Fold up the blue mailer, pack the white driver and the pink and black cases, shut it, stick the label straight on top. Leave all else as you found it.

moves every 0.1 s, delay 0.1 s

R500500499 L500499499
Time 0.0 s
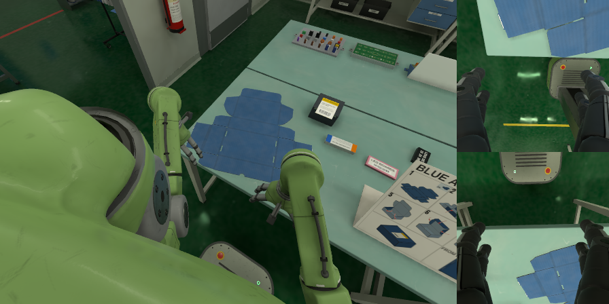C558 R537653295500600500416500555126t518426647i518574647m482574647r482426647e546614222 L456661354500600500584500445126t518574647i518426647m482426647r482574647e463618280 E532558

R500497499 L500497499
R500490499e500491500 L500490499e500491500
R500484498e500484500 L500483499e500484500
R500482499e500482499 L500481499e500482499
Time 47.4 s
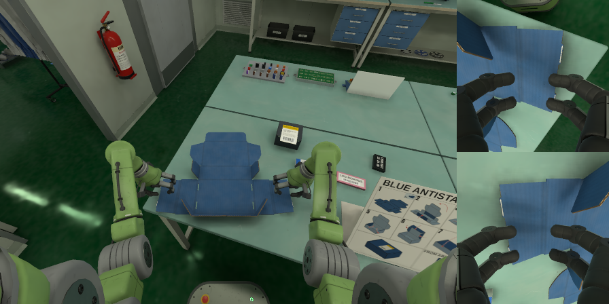C551 R558681342471596501404471502043t519471630i518531631m482531630r482472630e555625267 L435681345529596499404529503043t519528630i518469631m482469631r482528630e441630273 E500552

R505525498500500493500t500498500e499505499 L495524498501500506500t500503500r500503500e503514497
R497522499501500495500r500499500 L503522498501500506500
R490514499501500497500 L510515498
R486506499 L514506499
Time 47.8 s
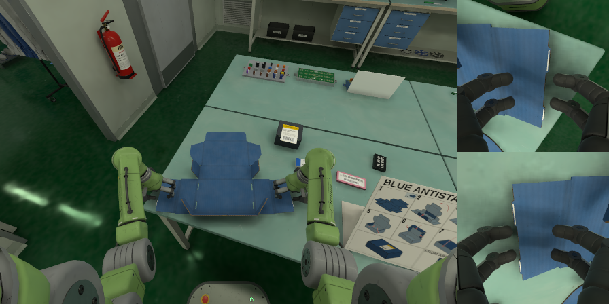C551 R560690342478598500402478502048t519468630i518532631m482532630r482468631e555627267 L434690345521598499402521503048t519532631i518468631m482468631r482532631e441634272 E500552

R484500499 L516500499500499499500
R484496499500501502500 L517496499500500498500
R485489499500500507500 L515488499500500494500
R488481499500500511500 L512481499500500490500
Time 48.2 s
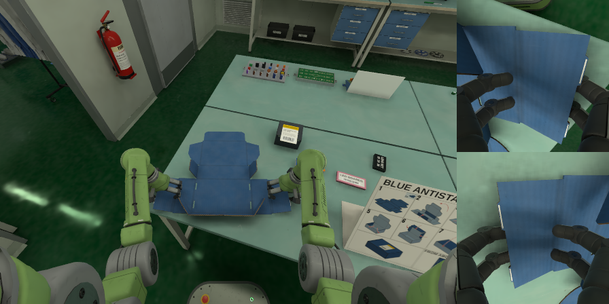C551 R552689342475597501403475502048t519468630i518532631m482532630r482468631e553627266 L441689345525597499403525503048t519532631i518468631m482468631r482532631e443634270 E500552

R491473499500500513500e505498504 L509474499500500487500
R491468500500500514500e505498505 L509468499500500486500
R488466500500500512500e504499505 L512465499500500487500r500499500e495487506
R484466499500500510500 L517466500500500489500
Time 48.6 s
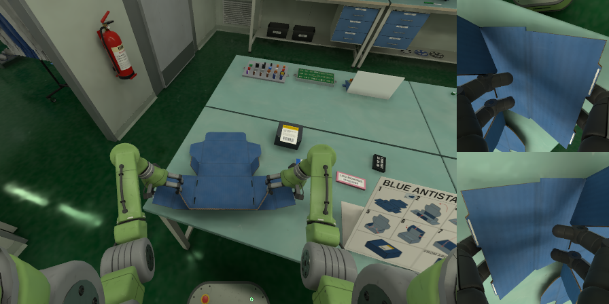C551 R548679342460591501409460502048t519468630i518532631m482532630r482467631e554627267 L445679345540592499408540502048t519532631i518468631m482468631r482533631e442631271 E500552

R478468499500500508500 L523468499500500492500
R471468500500499507500 L528469499500500494500
R465473499r500503499 L534473498r500497499
R462478499 L539478499
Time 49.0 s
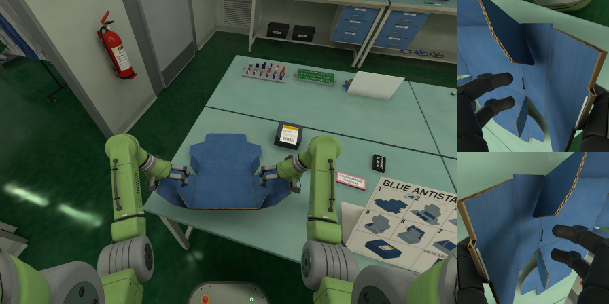C551 R538666343451587502413451502048t519468630i518532631m482532630r482466631e554624267 L455666345549587500413549502049t519533631i518468631m482468631r482534631e443626271 E500552

R459484499500500500500r500503500 L542484499499501500500r500496499
R458490500500500499500t499501500r500503500 L542490499499501501500
R459497500500500498500r500501500 L541496499500500501500r500498500
R466500500500500498500e491495501 L534501499500500502500t499498499r500499500e506503499
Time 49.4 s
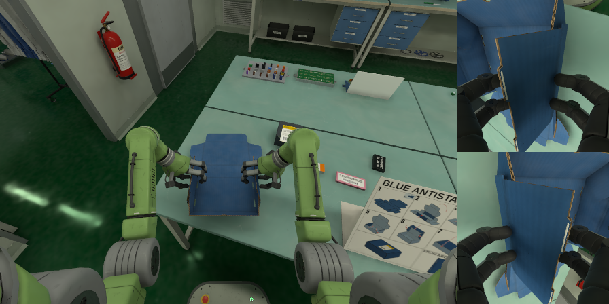C551 R520660343452588501412452502049t518467631i518532631m482532630r482469630e549622267 L473660344548588499412548502049t519533631i518468631m482468631r482531630e447624271 E500552

R496500499500500497500r500499500 L504501499500500503500e502504502
R528499498500500496500e501498500 L472499499501500504500e494499502
R545498498500500494500 L455497499501500506500t501500501r500500501
R547494499500500492500 L454494499500500508500
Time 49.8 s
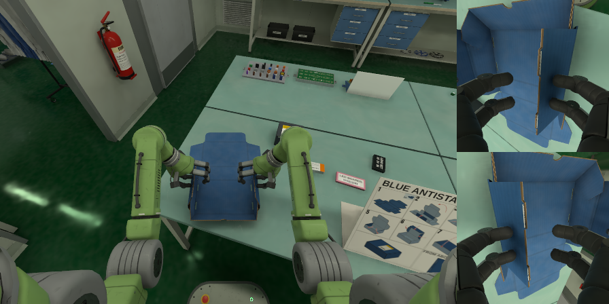C551 R522661343457590501410457502048t518468631i518532631m482532630r482468630e548621267 L471661344543590499410543502048t518531630i518468631m482468631r482531630e449625271 E500552

R542486499500500491500t501500500 L458486499500500509500r500501500
R534479499500500491500 L466480500500500509500
R520485498500500493500 L480484499500500507500
R508494498
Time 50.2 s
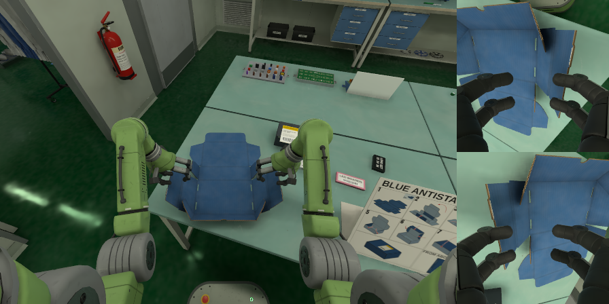C551 R539655343467595501405467502048t519468631i518532631m482532630r482468630e551617268 L454655345532595500405532502048t519532631i518468631m482468631r482532631e445620272 E500552

hold
hold
R495501513501500498500t500502500i500497500m500497500r500503500 L515502498500500504500t500502502i500497504m500497504r500503504
R490504526503500495500t500508500i500492500m500492500r500508500 L530504497500500508500t500506508i500492512m500491512r500509512
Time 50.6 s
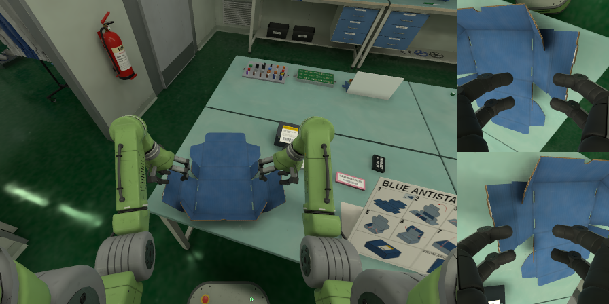C551 R539655343470595501405469502048t519468631i518532631m482532630r482468630e551616268 L454655345530595499405530502048t519532631i518468631m482468631r482532631e445618272 E500552

R488505537504501492500t500502501i500498500m500498500r500502500 L542505496500500511500t500510513i500490513m500490513r500510513
R486506542505501491500t500506498i500490497m500490497r500510497 L548506495500500512500r500507509
R485505544506501491500t500501500i500498500m500498500r500502500 L550508494500500513500m500498504r500502504
R484506544507500491500t500504500i500496501m500496501r500504501 L548511494500500513500
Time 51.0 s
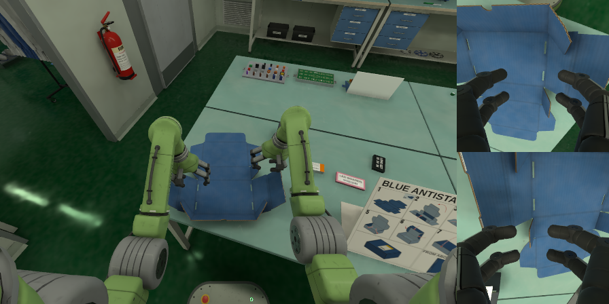C551 R533658362482598506402482502032t519475630i518523629m482523629r482477629e547616283 L474658343511599500401511502069t519542645i518457645m482457645r482543645e454621271 E500552

R484509543507500492500i500498502m500498502r500502502 L540521495500500510500
R485514540506501492500t500503500i500497500 L530532496501500507500t499501500
R490520530505501494500t500502499i500494498m500495498r500505498 L518536497
R495525519t500510495i500483491m500483491r500517491 L509534498
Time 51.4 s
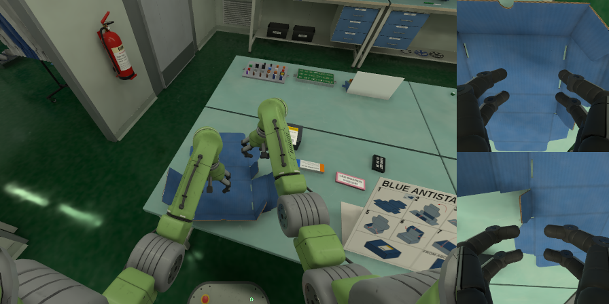C551 R528664378492599512400492501027t519478630i518520630m482521631r482479630e542614295 L488670341499600500400499502070t518543645i518457645m482457645r482543645e460626271 E500552

R499525509t500501499i500497499m500497499r500503499 L503528499
R500519504t500499502i500505503m500505503r500495503 L502520499
R500511500t500496503i500510505 L501510498
R500503499i500506502 L500503499
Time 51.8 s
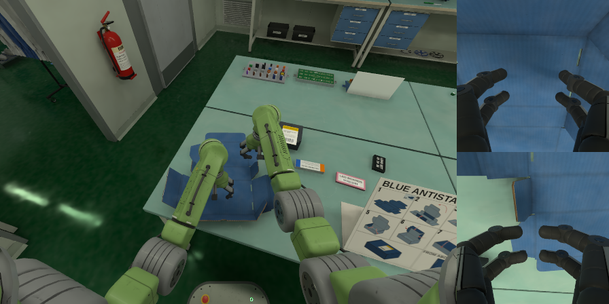C551 R528672382493599513400493501021t519480630i518517630m482518630r482482630e542616296 L489679341500600500400500502070t518543645i518457645m482457645r482543645e460629270 E500552

Rm500502500
Rr500499500
R500500499 L500502499
R500507500 L500518499
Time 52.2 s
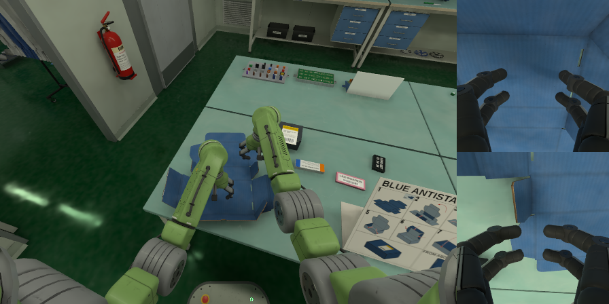C551 R528673382493599514400493501026t519479631i518521631m482521631r482479631e542617296 L489679341500600500400500502070t518543645i518457645m482457645r482543645e460630270 E500552

R500515500 L500532500
R500519500 L499529500
R499519499 L499518500
R499519499 L500511499
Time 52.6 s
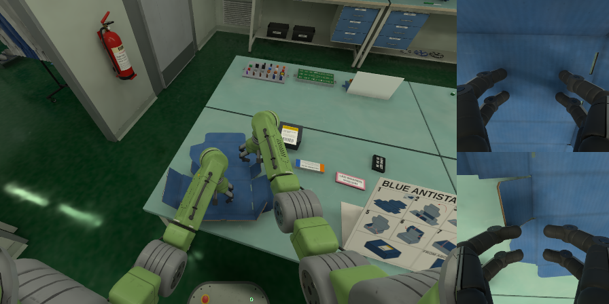C551 R528679382493599514400493501026t519479631i518521631m482521630r482479631e542618297 L489690341500600500400500502070t518543645i518457645m482457645r482543645e460632270 E500552

R499517499 L500511497
R500511500 L499512497i500500501
hold
Lr500499501
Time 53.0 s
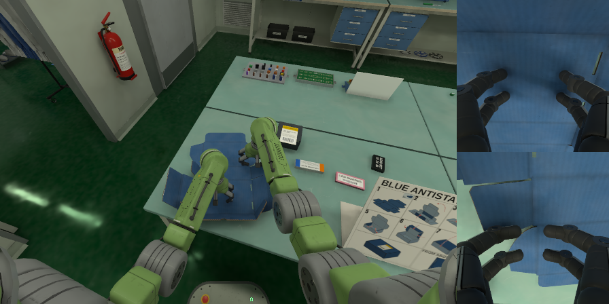C551 R528685383493599514400493501026t519479631i518521631m482521630r482479631e542620298 L489691343500600502400500502070t518543645i518457644m482458645r482544645e460633271 E500552

Rt500503500i500497500m500497500r500503500 Lt501500501
Rt500505500i500495500m500495500r500505500 Lm500499501
Rt500505500i500495500r500505500
Ri500495500m500495500r500505500 Li500500502
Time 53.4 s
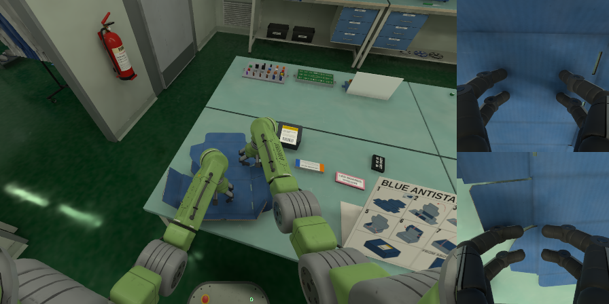C551 R528685383493599514400493501019t519483631i518518631m482518630r482482631e542620298 L489690343500600501400500503070t518543645i518457645m482458645r482544645e460633271 E500552

Rt500502500i500495500m500495500r500505500 L499512497499499500500m500498501r500498502
Rt500502500i500495500m500495500r500505500 Li500499502
Rt500503500i500495500m500495500r500505500
Rt500504500i500495500m500495500r500505500 Lr500498501
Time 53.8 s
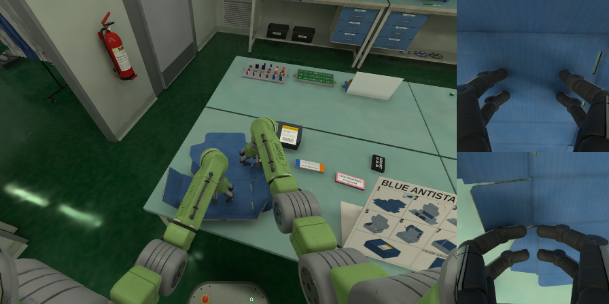C551 R528685383493599514400493501010t519486631i518512631m482512631r482488631e542620298 L489690343500600501400500503070t519543646i518457645m482458645r482544645e460633271 E500552

Rt500504500i500495500m500495500r500505500
Rt500504500i500495500m500495500r500505500 Lr500498501
Rt500504500i500496500m500495500r500505500 Lm500497500
Rt500504500i500497500m500497500
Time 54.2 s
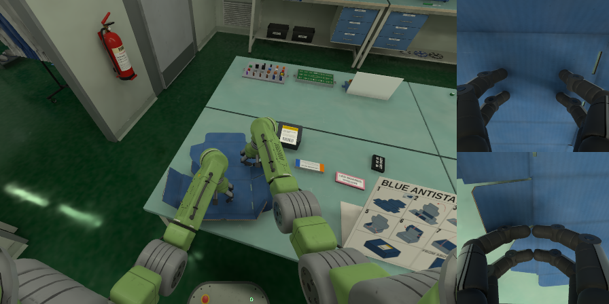C551 R528685383493599514400493501000t519491631i518506631m482507631r482493631e542620298 L489690343500600501400500503070t519543646i518457645m482458645r482544645e460633271 E500552

R500500500t500505500r500503499
R500499498501500500500t500505497i500491495m500491495r500510494 Lt500500499r500497501
R499496496502500500500t500502498i500495497m500494497r500506497
R499493493504500500500r500505497
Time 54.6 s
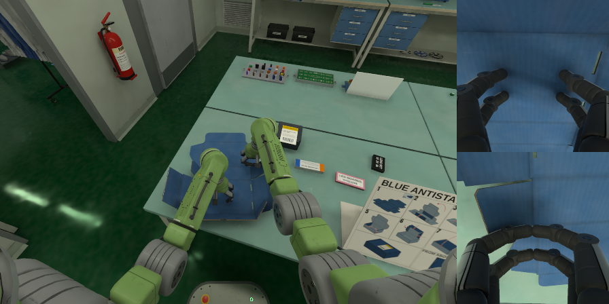C551 R528684382493599516400493501000t519493631i518505631m482506631r482494632e542621296 L489690343501600501400501503070t519543645i518457645m482456645r482544645e460633271 E500552

R498491490505500500500m500495497
R498490486505500500500r500504497 L499512497m500499500
R498489484506500500500m500496497
R498491481507500500500t500502498i500497498
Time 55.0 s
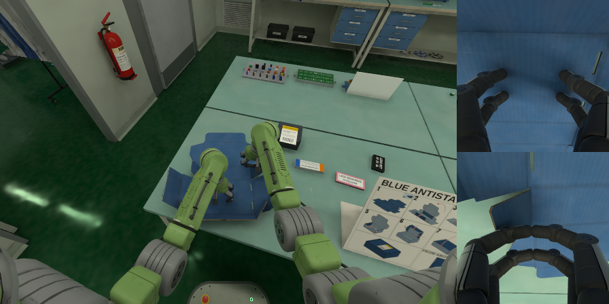C551 R527680377493597523400493500000t519493631i518505631m482506631r482494632e542624289 L489690343501600501400501503070t519543645i518457645m482456645r482543645e460633271 E500552

R498493478507500500500r500504497 Li500498501m500500501
R499497476507500499500t500501499 Lm500501500
R500500474507500500500
R499504474508500500500m500497498r500503498 Lt500500501i500498502
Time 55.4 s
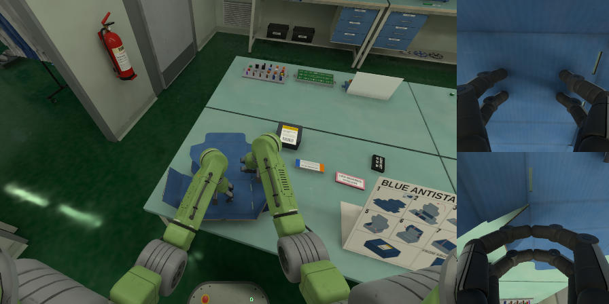C551 R527677368494594533400494500000t519492631i518505631m482506631r482494631e543630275 L489690343501600501400501503070t519543645i518457645m482456645r482543645e460633271 E500552

R500507476508500500500 Lr500497502
R500511478506500500500
R500513481504500500500 Lm500501500
R500509489
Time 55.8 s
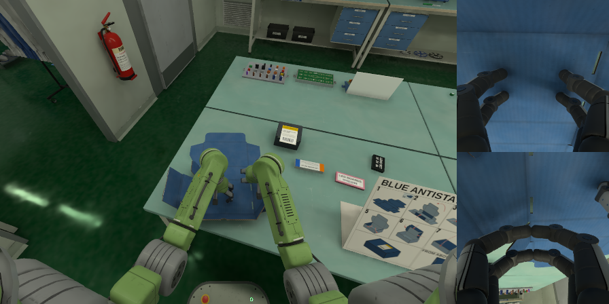C551 R526680358494590543400493499000t519492631i518505631m482506631r482494631e545635259 L489690343501600501400501503070t519543646i518457645m482456645r482543645e460633272 E500552

R500504497501500500500r500503498 Lr500496501
Ri500498498m500498498
hold
Li500498501
Rr500502498
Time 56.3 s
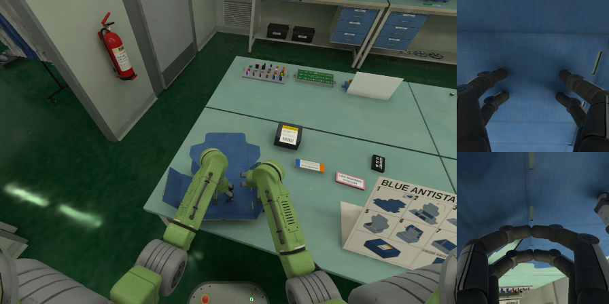C551 R526682356494589544400494499000t519492630i518505630m482507630r482494630e546636254 L489690343501600501400501503070t519543646i518457645m482457645r482543645e460633272 E500552

R500501502
R500502503
hold
Lt499500499
hold
Lr500497501
L499506497499499501500t500496495i500504495m500505494r500495494
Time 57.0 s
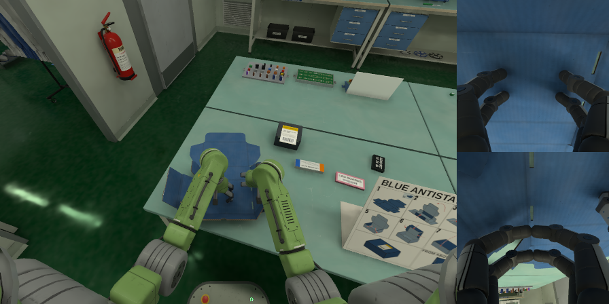C551 R526682357494589544400494499000t519492630i518505630m482506630r482494630e546636255 L489690343500600501400500503070t518543645i518457645m482457645r482543645e460633272 E500552

L500491497499499502500t501492491i500510487m500510487r500490487
Rt500501499 L500471498499500504500t501488487i500513486m500511486r500489486
L500451499500500505500t500490493i500504499m500503499r500497499
L494448496500500505500t500492500i500511500m500511500r500489500
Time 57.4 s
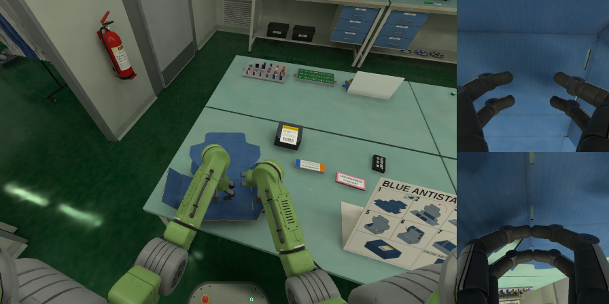C551 R526682356494590544400494499000t519492630i518505630m482506630r482494630e546636253 L489683341497600500400497502048t519532634i518468633m482468633r482532633e461631270 E500552

L480455493500500506500t500506504i500502497m500502497r500498497
L464466491499500507500t500505498i500500495m500500495r500500495
Re500501501 L452479490499500506500t500501495i500497497m500497497r500503497e487485487
L449490490499500505500t500496497i500504498m500503498r500497498
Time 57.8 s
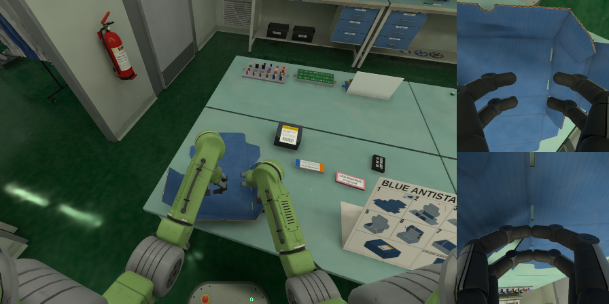C551 R526682356494590544400494499000t519492630i518505630m482506630r482494630e546636254 L478666340489599501401489502047t519533634i518470631m482471631r482529631e459624270 E500552

Rm500498499e500501501 L455500490499500505500t500491497i500516493m500516493r500484493e488495484
L466508492500499504500t500498499i500500499m500500499r500501500
L480515495500499503500t500500499i500496502m500496502r500504502
L492516498t500503500i500492503m500492503r500508503
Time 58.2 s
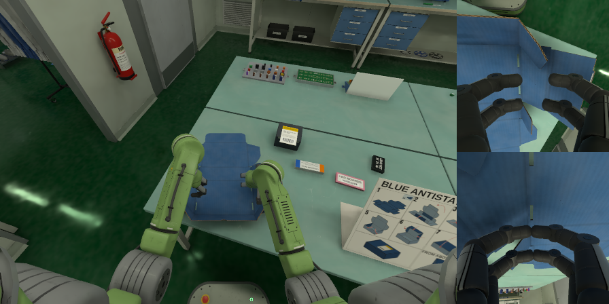C551 R526683356494590544400494499000t519492630i518505630m482506630r482494630e546638254 L462668336484599501401484502034t519527631i518477628m482477628r482523629e455623263 E500552

L498510499
Lr500502500
Li500499500
hold
R500496499499500500500t500500499i500499499m500500499r500500499 L502499499t500503500i500496500m500496500r500503500
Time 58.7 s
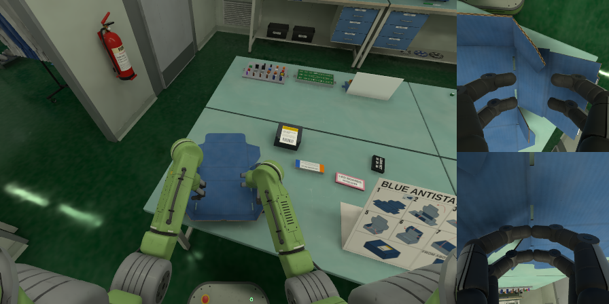C551 R526683356494590544400494499000t519492630i518505630m482506630r482494630e546638254 L460671336483598500402483501042t519529631i518471630m482472630r482529631e454625262 E500552

R500490501498500500500t500491502i500509501m500510501r500490501 L508498501500501499500t500506506i500491508m500491508r500509508
R500483503496500500500t500480502i500522501m500523501r500477501 L514497503500501498500t500510512i500490513m500490513r500510513
R500477505494500500500t500477502i500527501m500526501r500474501 L518496504500500497500t500511513i500491512m500491512r500510512
R501476508493500500500t500484499i500520500 L520496504500499496500i500494507m500494507r500506507
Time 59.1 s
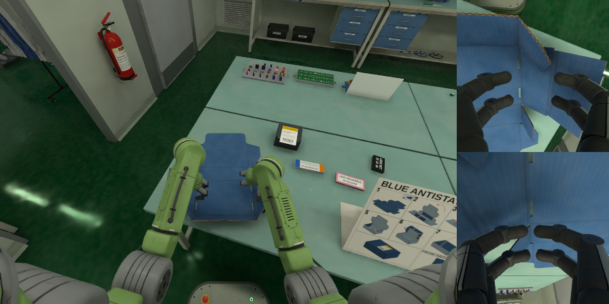C551 R526678357494591540400493499024t519478632i518518631m482521631r482479631e545635259 L464671337484599500401484502061t519538640i518461641m482461640r482539641e455624265 E500552

R503479514492500500500 L521498504500500496500m500497503
R506485518491500500500m500503500r500497500 L521501504500500496500i500499501
R508492522492500500500i500501500r500500499 L521504503500500496500
R509499524493500500500t500501500m500499500r500501500 L520507503500500496500
